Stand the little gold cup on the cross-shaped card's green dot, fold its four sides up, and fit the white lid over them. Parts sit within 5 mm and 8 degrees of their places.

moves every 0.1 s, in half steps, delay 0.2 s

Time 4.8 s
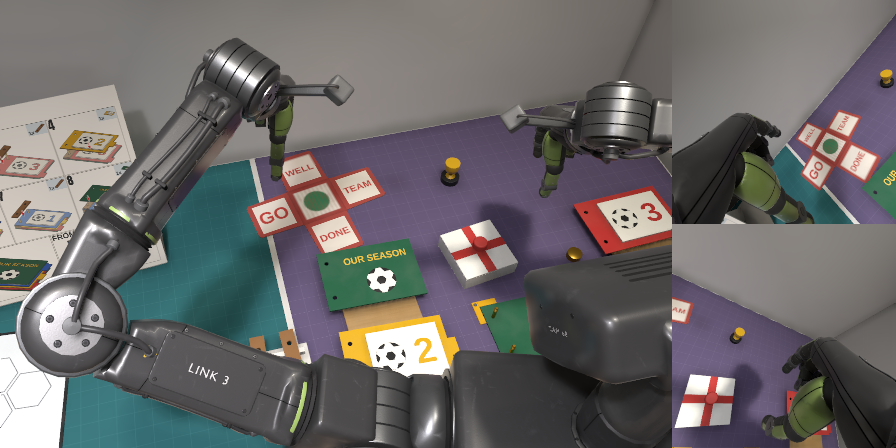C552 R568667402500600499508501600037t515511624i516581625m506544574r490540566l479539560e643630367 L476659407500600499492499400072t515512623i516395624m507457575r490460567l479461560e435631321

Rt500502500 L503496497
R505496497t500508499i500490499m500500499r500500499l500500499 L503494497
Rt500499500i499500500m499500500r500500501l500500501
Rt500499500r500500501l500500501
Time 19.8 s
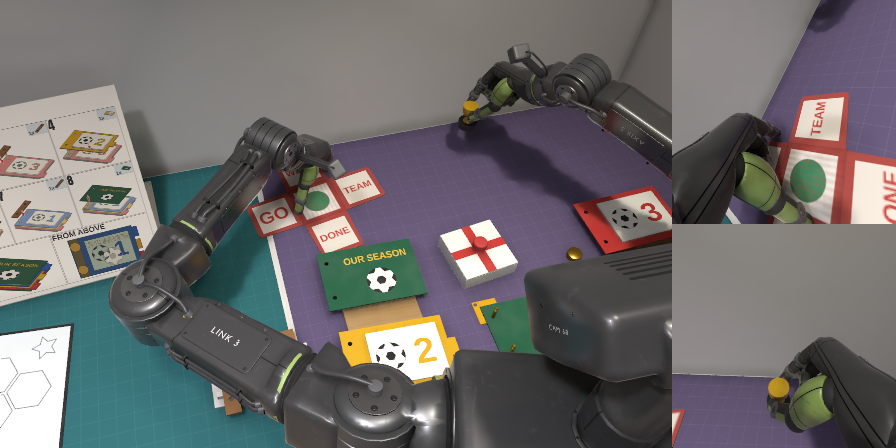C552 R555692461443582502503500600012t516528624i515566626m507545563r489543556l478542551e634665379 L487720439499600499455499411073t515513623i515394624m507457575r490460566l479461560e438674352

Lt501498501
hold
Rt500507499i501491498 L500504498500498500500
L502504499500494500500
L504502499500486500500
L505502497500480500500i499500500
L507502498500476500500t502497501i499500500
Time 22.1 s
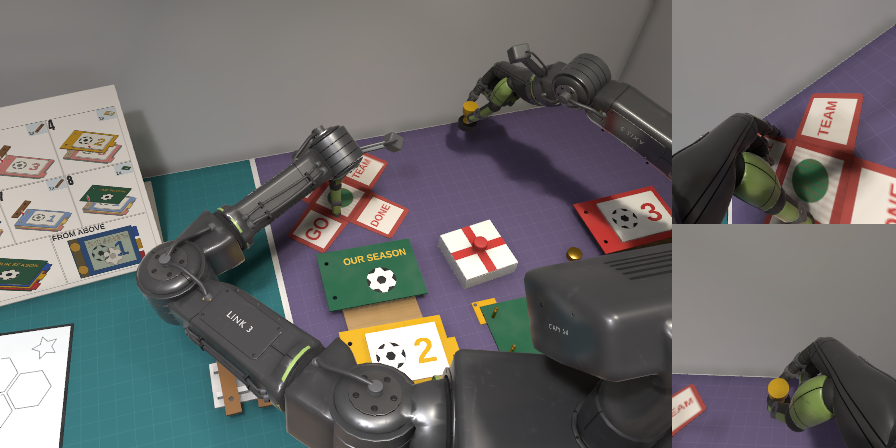C552 R555692461443582502503500600013t516528625i515565626m507545563r489543556l478542551e634665379 L492720438500600499530499405072t516512623i515394624m507457575r490460566l479461560e444676361

hold
R483498487 L503480497t500488502i500512502
R460498477 L503456497t499489501
R439496466 L497428497t498487501i500513501
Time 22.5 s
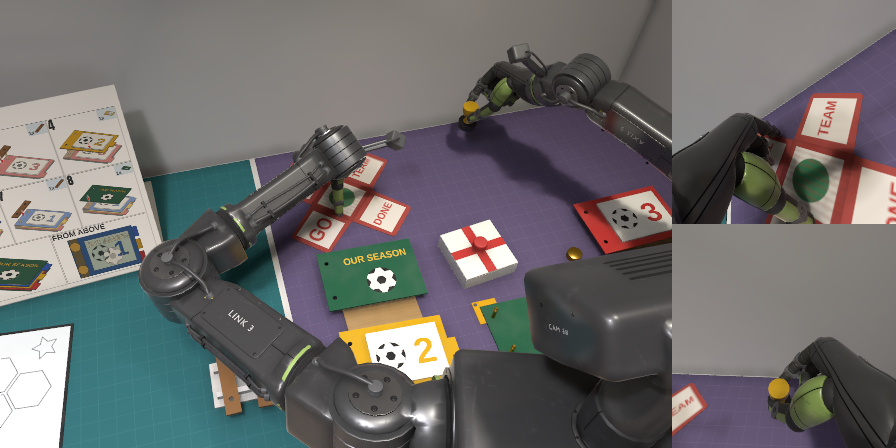C552 R555692461443582502503500600012t514528624i515565626m507545563r489543556l478542551e634665379 L493720438500600499532499405072t516512623i515394624m507457575r490460566l479461560e445676361

R424496458 L484414498t499490500i500511500
R419496454 L456424501498504500500t499490500i500511500
R419496454 L433444504494508499500t500490500i500511500
R421496455 L418472506495510497500t500490500i500511500
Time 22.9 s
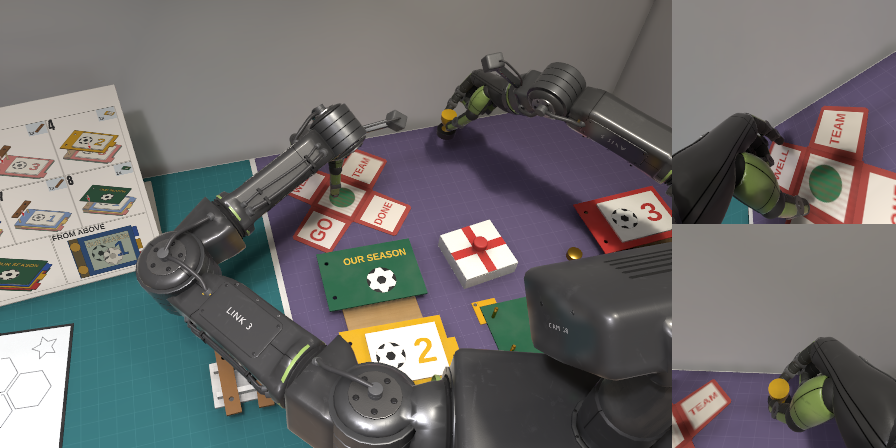C552 R543692455443582502503500600012t514528624i515565626m507545563r489543556l478542551e629664380 L491707438500600499532499405048t515497625i515410626m507457575r490460566l479461560e445672362

R421496455 L417498508495512497500t500491500i500511500
R421496455500500502500 L443536504t500492500i500512500e482506473
R421498455 L473562501t500491500i500506500e488514481
R420502457 L492562500t500490500i500506500e493512488
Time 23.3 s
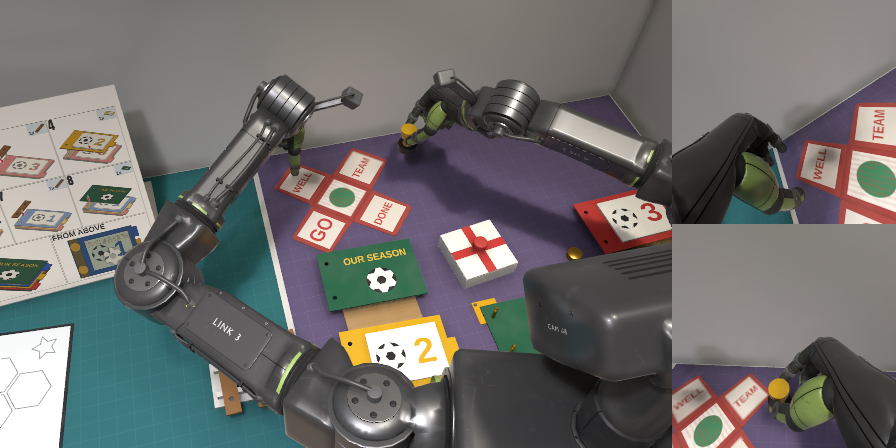C552 R524692445443582502503500600012t514528624i515565626m507545563r489543556l478542551e619662381 L474700440502600494525494403029t515485625i515425626m507457575r490460566l479461560e440670356

R428504459 L498548500t501494498i501509498m500500499r500500499l500500499e497510495
R457500473t502507498 L502522499t501483495i502521494m500500497r500500497l500500498e499508498
R488498491 L503506497t500495499i500505499m500500499r500500499l500500499
R502498499 Lt500490498i501506498m500500498r500499498l500500498
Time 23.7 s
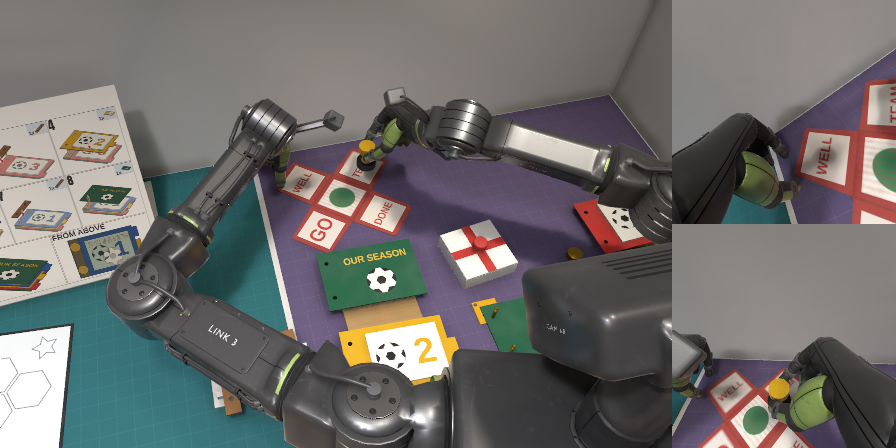C552 R507693436443582501503500600012t514528624i515565626m507545563r489543556l478542551e606661381 L470713441502600494524494403014t515474625i515434625m507457575r490460566l479461560e438672353

L502496499t499506502i498488503m500500502r500500501l500500501
hold
Lr500500502
Lt500503501
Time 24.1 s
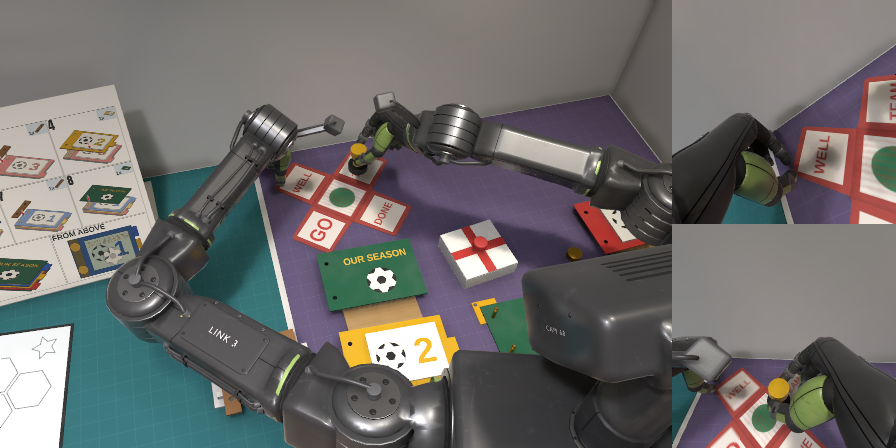C552 R505693435443582501503500600013t516528624i515565626m507545563r489543556l478542551e604661381 L471714441502600494524494403001t516465622i516443623m507457573r490460564l479461558e438673352

R499502496
R488526491
R479550484
R485556488
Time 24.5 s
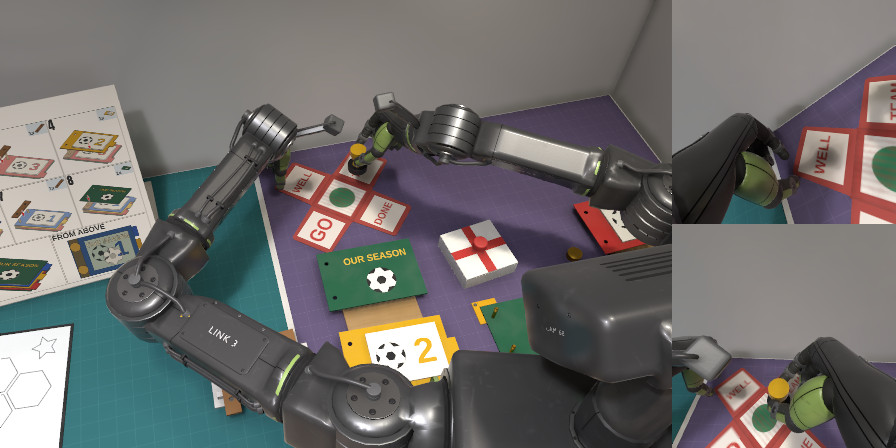C552 R505693435442582501503500600013t516528624i515565626m507545563r489543556l478542551e604661381 L470714441502600494524494403012t515472624i515434625m507457575r490460566l479461559e438673352

R495546495
R502524499
R503506497
hold
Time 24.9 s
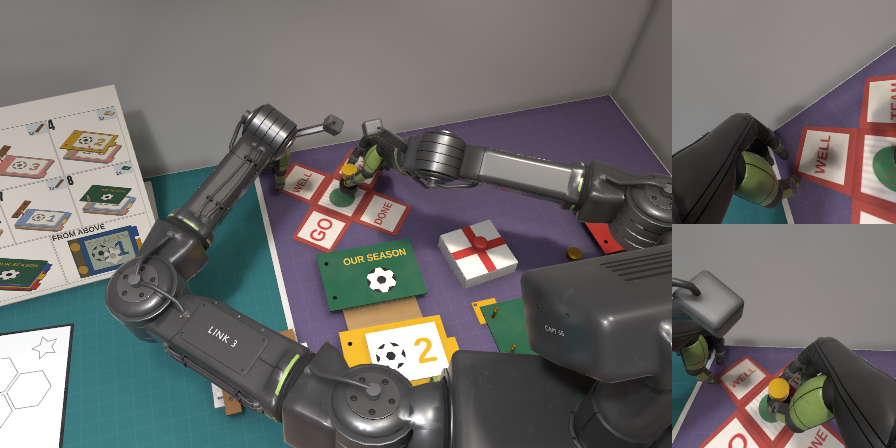C552 R501705433442582501503500600013t516528624i515565626m507545563r489543556l478542551e602667381 L470714441502600494524494403012t515472624i515434625m507457575r490460566l479461559e438673352

hold
R490504499500498500500
R481510501
R486514498
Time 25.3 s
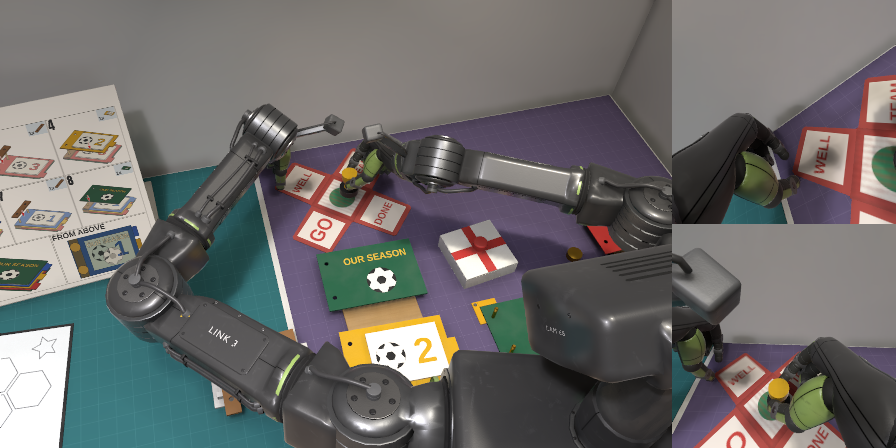C552 R501706433442582501503500600013t516528624i515565626m507545563r489543556l478542551e602668381 L471714441502600494524494403012t515472624i515434625m507457575r490460566l479461559e438673352

R497516497500500498500t499507498
R502514499
R502510499
R500506498
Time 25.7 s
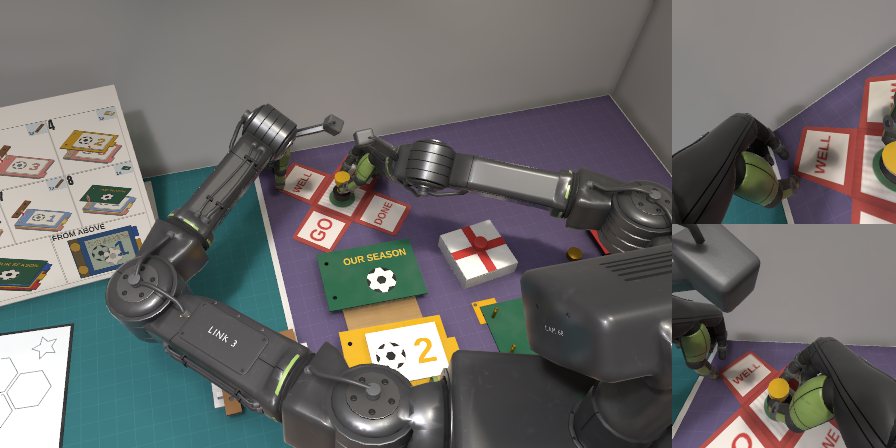C552 R498709433443582501502500600013t515528624i515565626m507545563r489543556l478542551e598669380 L470714441502600494524494403012t515472624i515434625m507457575r490460566l479461559e438673352

R500504498
hold
hold
Rt501506499i501494498
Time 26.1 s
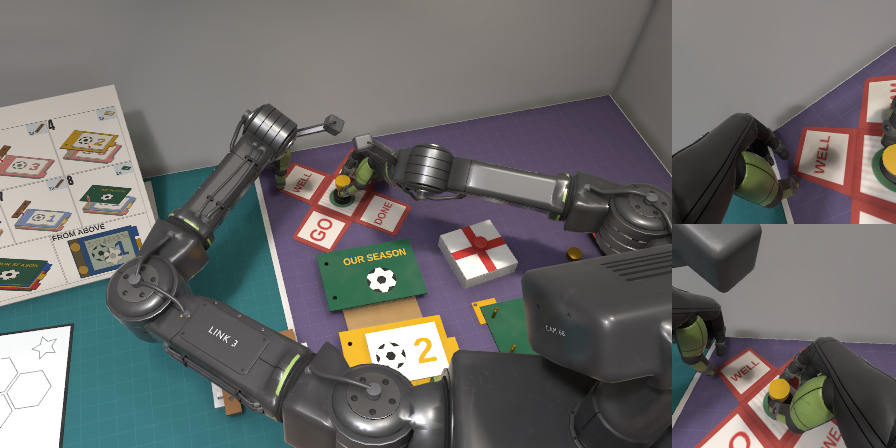C552 R498711434443582501502500600013t514528624i515565626m507545563r489543556l478542551e598670380 L471714441502600494524494403012t515472624i515434625m507457575r490460566l479461559e438673352

Rt500502500i500498500
Rt500499500i500501500
Rt500497500i500503500
Rt500495500i500505500
Rt500494500i500507500m500498503r500498504l500498504
Rt500497500i500505500m500499506r500499504l500499503
Rr500498507l501498506
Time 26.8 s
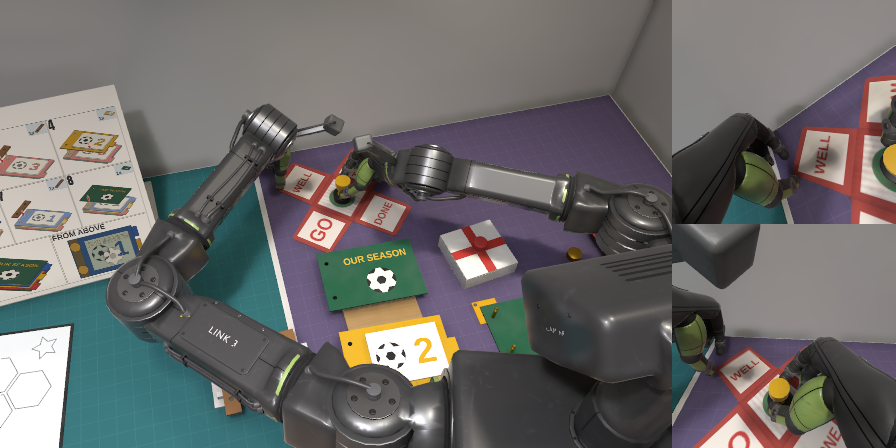C552 R498712434443582501502500600017t514524624i515568625m507545563r489543556l478542551e598671380 L470714441502600494524494403012t515472624i515434625m507457575r490460566l479461559e438673352

Rt501500500m500500506r500500504
Rm500500506r500500503l500500503
R502494499r500500502l500500502
R503490497r500500502
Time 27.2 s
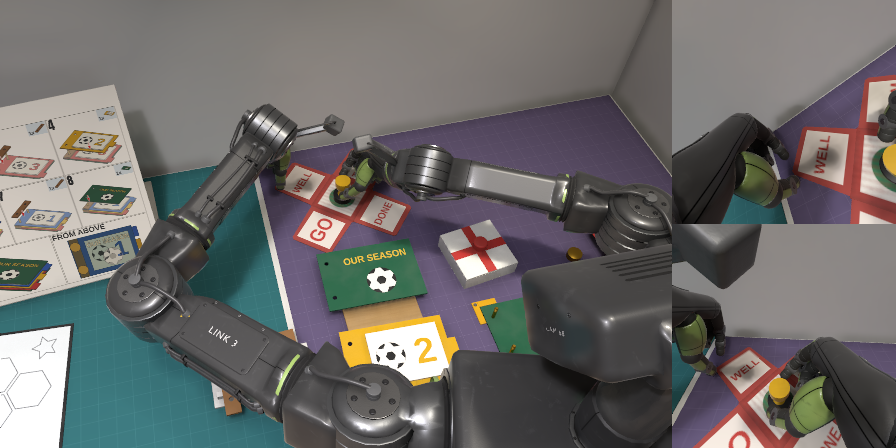C552 R498711434443582501502500600022t514521624i515573626m507544569r490541562l478539557e598671380 L471714441502600494524494403012t515472624i515434625m507457575r490460566l479461559e438673352

R503486497
R500478498r500500501l501500501
R500472498r500499501
R500470498
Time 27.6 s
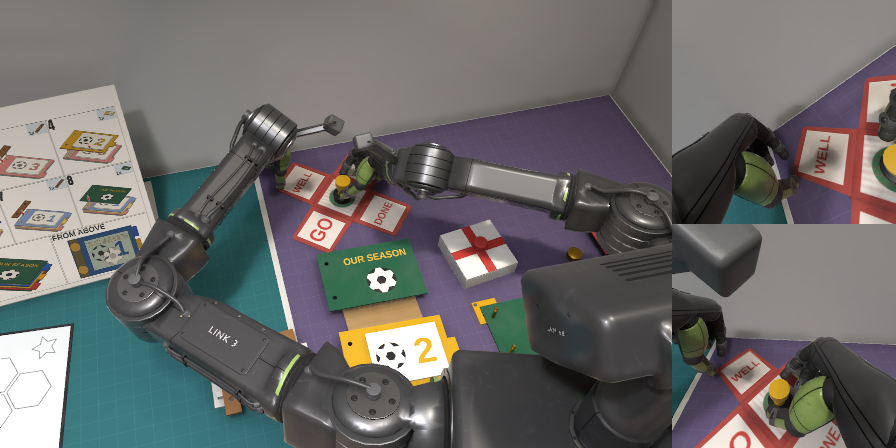C552 R498710433443582501502500600022t515521624i515573626m507544574r490541565l478539559e598670380 L471714441502600494524494403012t515472624i515434625m507457575r490460566l479461559e438673352

R503474497r500499501
R502482499
R502492499
hold
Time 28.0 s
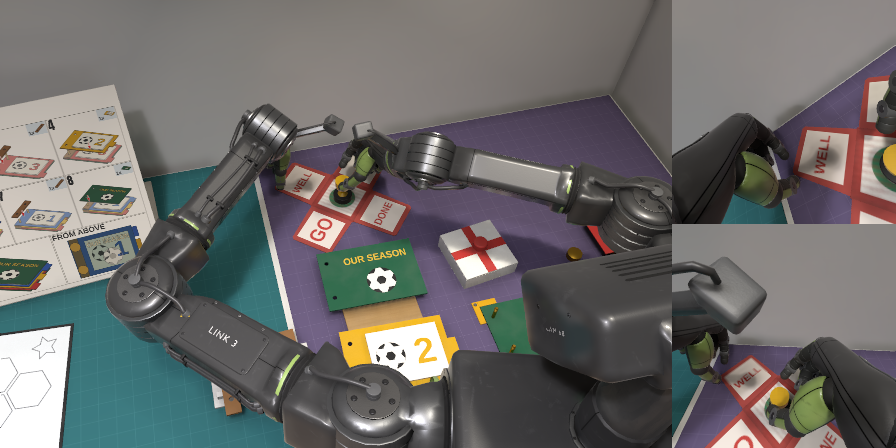C552 R498705433443582501502500600022t515521624i515573626m507544574r490540566l479539559e598667380 L470714441502600494524494403012t515472624i515434625m507457575r490460566l479461559e438673352

hold
R507498498500502502500t500504500i500494500
R509498498
Ri500494500
R504498499502500500500t500503501i500494500
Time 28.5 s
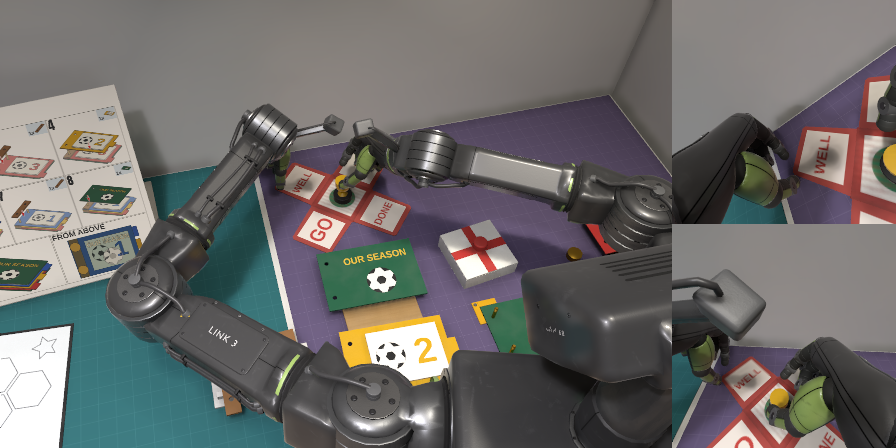C552 R498704433443582501502500600021t515522624i515572626m507544574r490540566l479539559e599667380 L470714441502600494524494403012t515472624i515434625m507457575r490460566l479461559e438673352

Rt500503501i500494500
Rt500504500i501494500
Rt500506500i501494500
Rt500506500i501494500
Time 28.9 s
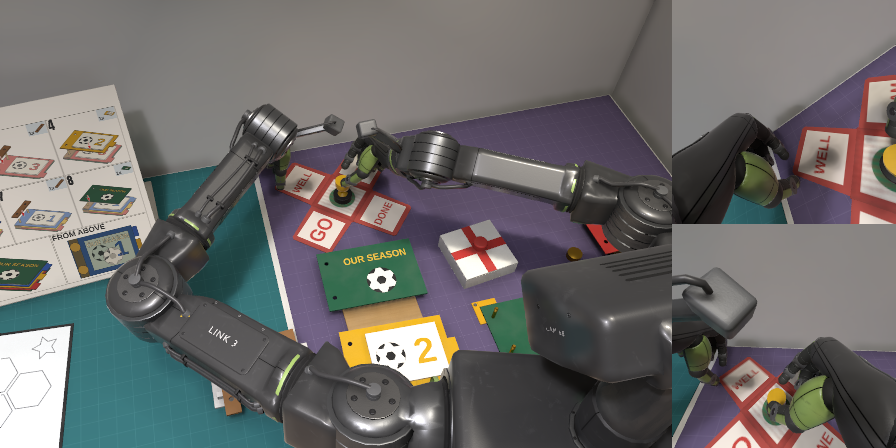C552 R499704434443582502503500600013t515526625i515564626m507544574r490540566l479539559e599667380 L471714441502600494524494403012t515472624i515434625m507457575r490460566l479461559e438673352

Rt500505500i501494500
Rt500506500i501494500
Rt499506500i500494500
Rt500506499
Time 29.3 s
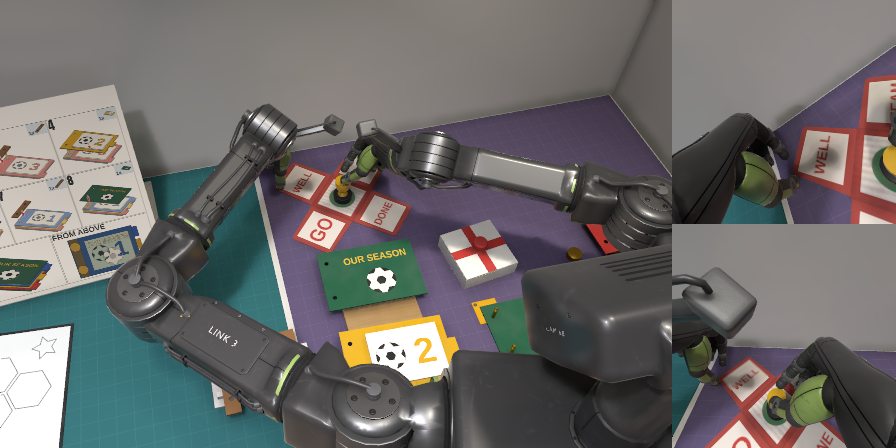C552 R499704434443582502503500600003t515533625i516557626m507544574r490540566l479539559e599667380 L471714441502600494524494403012t515472624i515434625m507457575r490460566l479461559e438673352

Rt500506499i500497499
Rt500503499i500498499
Rt501505499i501495499m500500499r500500499l500500499
R501506496t500505499i500497499m500500498r500501498l500500498
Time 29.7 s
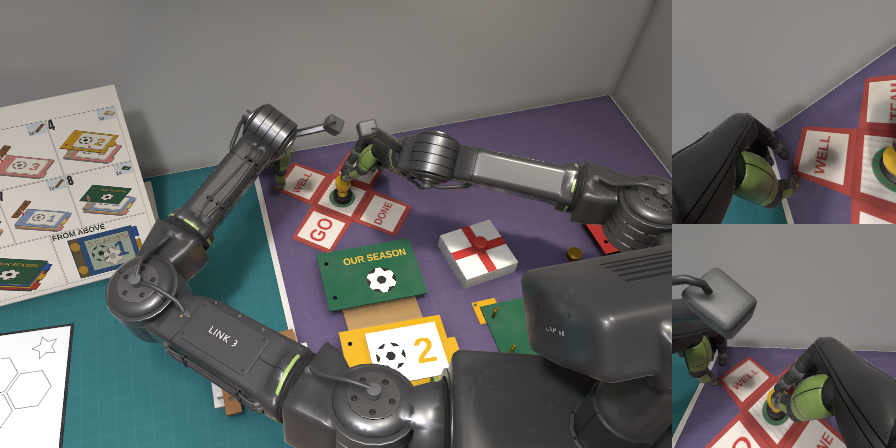C552 R499704434443582502503500600000t515538624i517551625m507544574r490540566l479539559e599667380 L470714441502600494524494403012t515472624i515434625m507457575r490460566l479461559e438673352

R501514496t500506498
R500520498t501506499i501496499m500500497r500500497l500500498
R502522499t501506498m500500497r500500497l501501498
R502526499t500507498i501493498
